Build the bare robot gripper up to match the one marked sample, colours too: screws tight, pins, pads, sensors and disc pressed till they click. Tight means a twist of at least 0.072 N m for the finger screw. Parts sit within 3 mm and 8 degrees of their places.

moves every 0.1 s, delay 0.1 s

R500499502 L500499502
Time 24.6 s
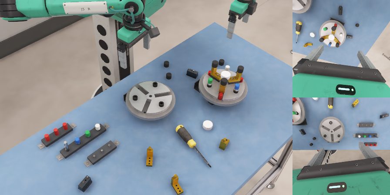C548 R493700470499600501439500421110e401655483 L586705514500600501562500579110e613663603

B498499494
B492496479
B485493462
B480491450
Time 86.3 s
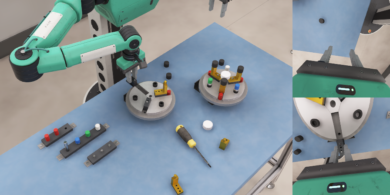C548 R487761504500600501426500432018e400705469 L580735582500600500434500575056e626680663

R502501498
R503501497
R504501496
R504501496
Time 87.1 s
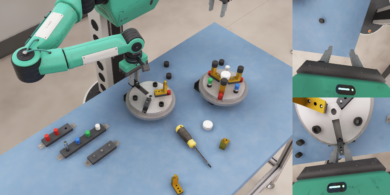C548 R490762501500600501426500433018e403706468 L580735582500600500434500575056e626680663

R503501497
R503501496
R503500496
R503500496
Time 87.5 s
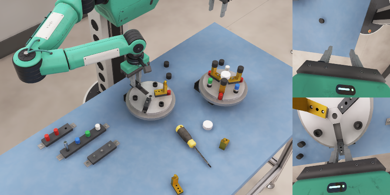C548 R491762499500600501426500433018e403706468 L580735582500600500434500575056e626680663

R504500496
R503500497
R503500497
R503500496
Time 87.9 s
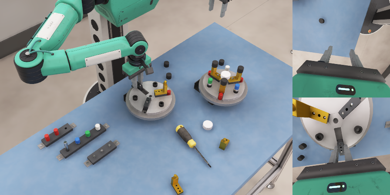C548 R493762497500600501426500433018e405706468 L580735582500600500434500575056e626680663

R504500496
R503500497
R503500497
R503500496
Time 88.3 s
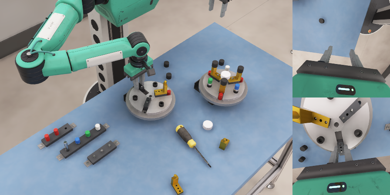C548 R495762495500600501426500433018e406706467 L580735582500600500434500575056e626680663

R504500496
R504500497
R503500497
R503500496e504497499
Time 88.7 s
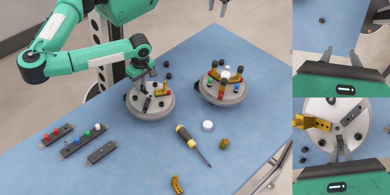C548 R496762493500600501426500433018e407706467 L580735582500600500434500575056e626680663

R503500496
R503500496
R503500496
R503500497
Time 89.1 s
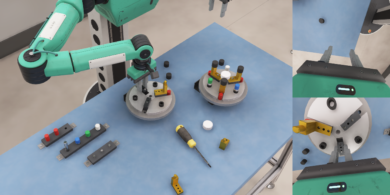C548 R498762491500600501426500433018e408705467 L580735582500600500434500575056e626680663

R503500497
R502500498
hold
R500500500
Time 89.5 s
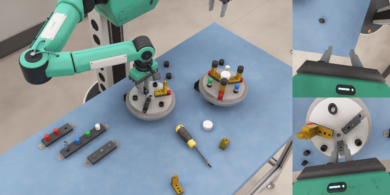C548 R499762490500600501426500433018e409705466 L580735582500600500434500575056e626680663

hold
hold
R499499501
R499499501500500500512
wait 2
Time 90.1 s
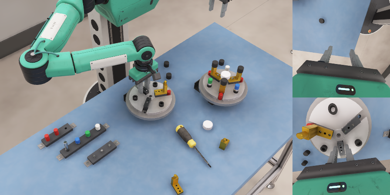C548 R499762490500600501426500433030e409705466 L580735582500600500434500575056e626680663

hold
R499498501
R499492501
R497485499
R483481492500505500500
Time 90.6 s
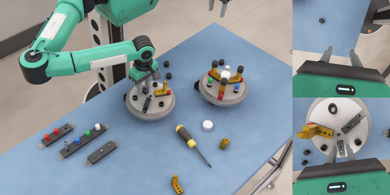C548 R499761490500600501426500433030e409705466 L580735582500600500434500575056e626680663

R466481483500510500500
R451487475500514500500
R443495470500516500503
R440500469500517500500
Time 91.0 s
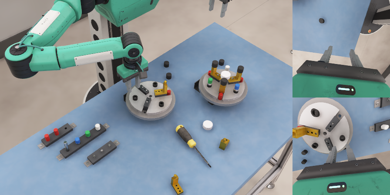C548 R486754483500600501418500443030e394702472 L580735582500600500434500575056e626680663

R441503469500517500500
R441505468499517501500
R441505469499517501500
R442505470500517500500
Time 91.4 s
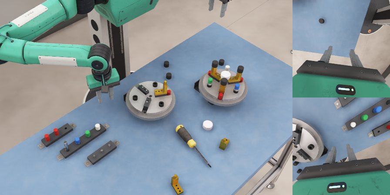C548 R460755469500600501406500466033e369700488 L580735582500600500434500575056e626680663

R442506469500517500500
R441507469499517501500e475497529
R442508470499517501500e479499526
R445510471499516500500e486498521
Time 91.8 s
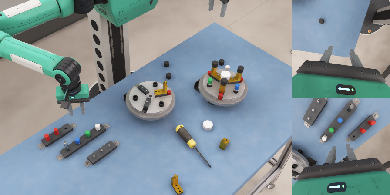C548 R431758454500600501400500495033e353698506 L580735582500600500434500575056e626680663

R450512474500514500500e490498515
R460514479500512501500
R471515485499509501500
R483513492499505500500
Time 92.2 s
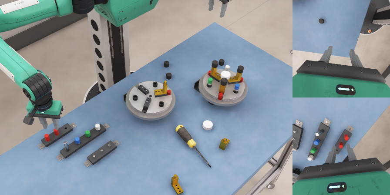C548 R413763443500600501401500513033e350697511 L580735582500600500434500575056e626680663

R492510497499502500500
R497505500
hold
hold
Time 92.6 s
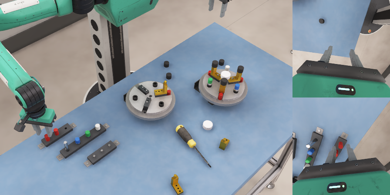C548 R408768441500600500402500518033e349697512 L580735582500600500434500575056e626680663

hold
hold
R501498501
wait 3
R501505501
R501511501
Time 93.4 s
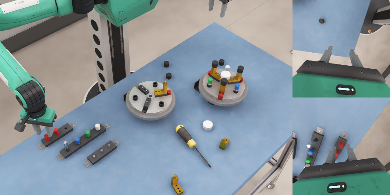C548 R408768441500600500402500518033e350697511 L580735582500600500434500575056e626680663

R501512501
R501510501
R500505501
hold
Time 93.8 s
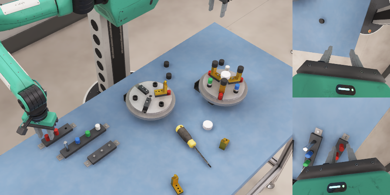C548 R409774441500600500402500518033e350697510 L580735582500600500434500575056e626680663

hold
R500499502500500500467
hold
hold
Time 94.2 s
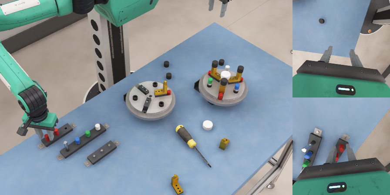C548 R409774441500600500402500518015e350697510 L580735582500600500434500575056e626680663

hold
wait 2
R500491501
R503483501
R514475502500501500500
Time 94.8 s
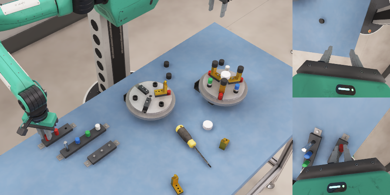C548 R409772441500600500402500518015e350696511 L580735582500600500434500575056e626680663

R529470502
R545472502500502500500
R557477502
R562481503500502500500
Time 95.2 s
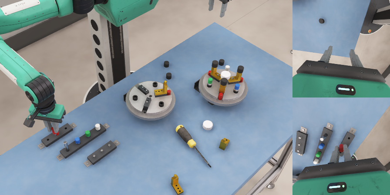C548 R424760441500600500402500520015e356698501 L580734582500600500434500575056e626680663

R564483505500502500500
R563484509500502500500
R563485513500503500500e538502464
R562487517e541500466
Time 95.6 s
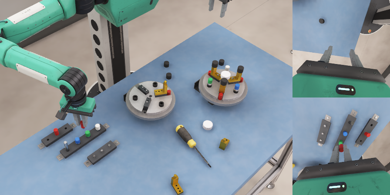C548 R448754443500600500403500523015e367700489 L580735582500600500434500575056e626680663

R561488521500502499500e541500470
R559489525500503499500e543499472
R557490528
R554493529500502500500
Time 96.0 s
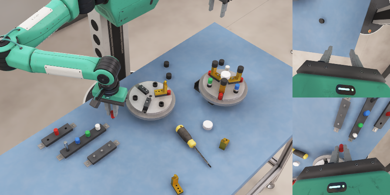C548 R478749453500600500404500527015e390700474 L580735582500600500434500575056e626680663

R550497528500502500500
R541503523500502499500
R529509517
R515511509
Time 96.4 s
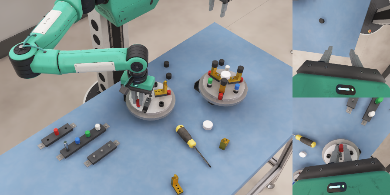C548 R496748462500600500405499530015e404700468 L580735582500600500434500575056e626680663

R505510503
R500506501
hold
hold
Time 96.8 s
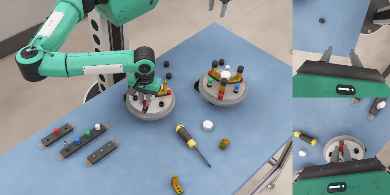C548 R500753465500600501405500530015e407702467 L580735582500600500434500575056e626680663

hold
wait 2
R498499500
hold
hold
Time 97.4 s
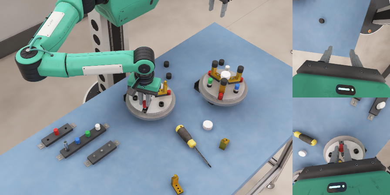C548 R500753464500600501405500530015e407702467 L580735582500600500434500575056e626680663

hold
R500500501
R500502501
R499504501
R499505501
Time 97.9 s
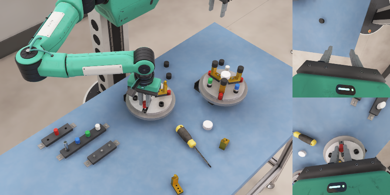C548 R500754464500600501405500530015e407703467 L580735582500600500434500575056e626680663

R499505501
R500505501
R500505501
R499505501
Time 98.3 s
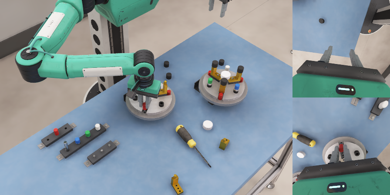C548 R500757464500600501405500530015e407704467 L580735582500600500434500575056e626680663

R499505501
R499505501
R500505501
R500505501
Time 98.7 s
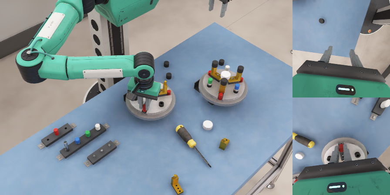C548 R500759464500600501405500530015e407704467 L580735582500600500434500575056e626680663

R499505501
R499505501
R500507501
R500507501
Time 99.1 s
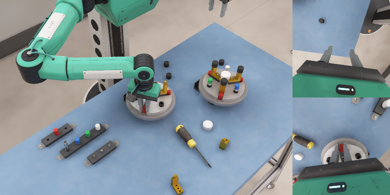C548 R500761464500600500405500530015e407705467 L580735582500600500434500575056e626680663

R499508501e502500500
R499510501e502500499 Le501501500
R499509501
hold
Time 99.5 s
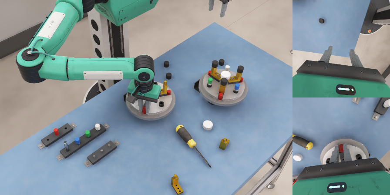C548 R500762464500600500405500530015e407705467 L580735582500600500434500575056e626680663

hold
hold
R499503501
R500500501500500500511
hold
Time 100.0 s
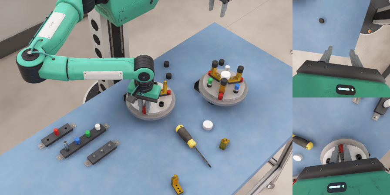C548 R500762464500600500405500530024e407705467 L580735582500600500434500575056e626680663

R499499501
hold
R499497501
R500491501
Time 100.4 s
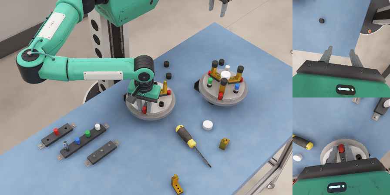C548 R500762465500600500405500530026e407705467 L580734582500600500434500575056e626680663

R497485500
R484481498500499500500
R468481495500497500500
R452490492500496500500
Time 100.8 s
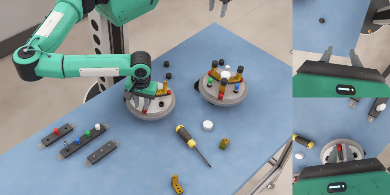C548 R496756464500600500404500529026e404703468 L580735582500600500434500575056e626680663

R440501490500495500506
R435507489500495500500
R435509488500495501500
R436509488500495501500
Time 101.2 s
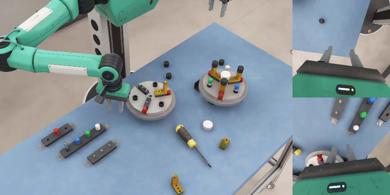C548 R466757458501600500402501521032e376701482 L580734582500600500434500575056e626680663

R436507489500495500500
R436505489500495500500
R436505490500495501500
R439506490500495501500e470495534
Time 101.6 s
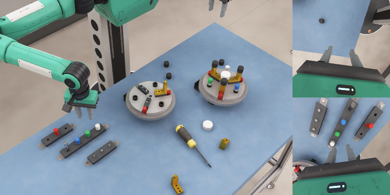C548 R438760453501600500401501513032e358698499 L580734582500600500434500575056e626680663

R443508490500495501500e476497532
R454510492500496500500e483498524
R467512495
R481512497499499501500
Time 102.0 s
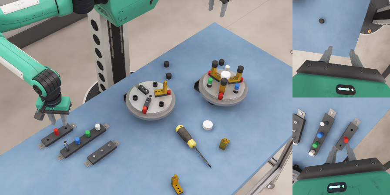C548 R418765449501600501400501508032e350697511 L580734582500600500434500575056e626680663

R491511499
R498505501500499500500
hold
hold
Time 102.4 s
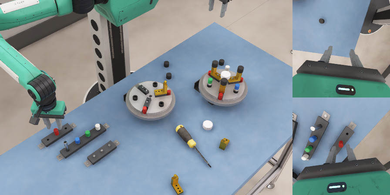C548 R416768449500600500400500506032e349697512 L580735582500600500434500575056e626680663

hold
R500499501
hold
R501499501
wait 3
R500505502
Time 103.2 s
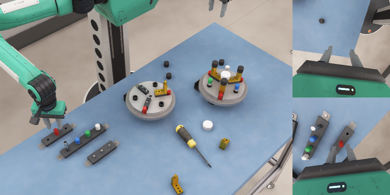C548 R416768449500600500400500506032e349697512 L580735582500600500434500575056e626680663

R500511502
R500512501
R500509501
R500505501
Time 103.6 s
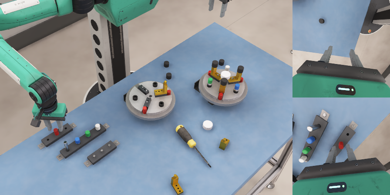C548 R416773449500600501400500506032e350696511 L580735582500600500434500575056e626680663

hold
hold
R500498501500500500468
hold
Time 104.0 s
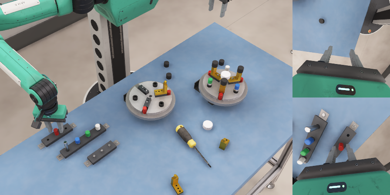C548 R416774449500600501400500506032e350696511 L580735582500600500434500575056e626680663

R500499501
hold
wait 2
R500493501
R501485502
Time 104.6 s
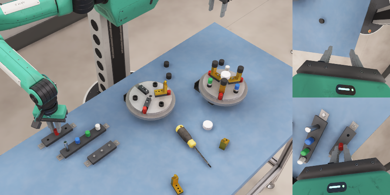C548 R416774449500600501400500506014e350696511 L580735582500600500434500575056e626680663

R510476508499497500500
R522472515499494500500
R536475524500490500500
R547481530501486500500
